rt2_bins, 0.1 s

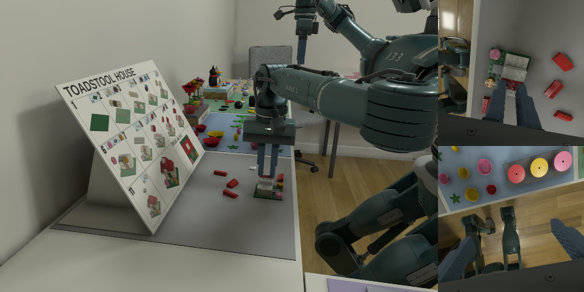R 328 -209 258, 0 0 -100, 0 -100 0, 110. L 394 242 49, 0 0 -100, 100 -1 0, 15. Base. Camera 367 942 363, 18 -92 -35, -98 -20 1

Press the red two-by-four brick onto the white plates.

0 128 128 128 128 128 128 0 128 128 128 128 129 128 220 128 128 128
